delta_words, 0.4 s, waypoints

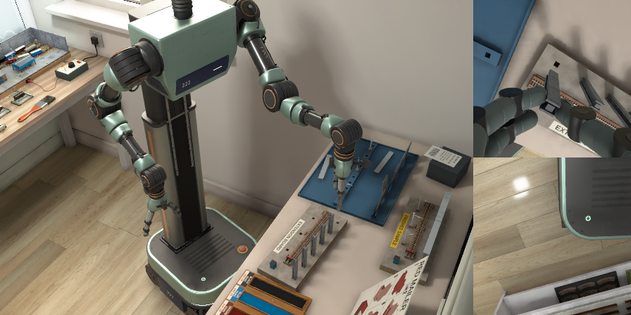R -342 1470 1397, 0 100 0, 72 0 69, 126, tips 0 -75 146, 12 74 147, -12 74 147. L 285 1189 1250, 0 100 2, -12 2 -99, 8, tips 0 9 145, 12 -12 145, -12 -19 147. Base. Camera 2139, -3 64 77, 100 4 0

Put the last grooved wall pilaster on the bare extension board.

R right 0 L left 3 down 39 near 8 tipaway 0 close 8t500495498i500507497m500500500 B500500500
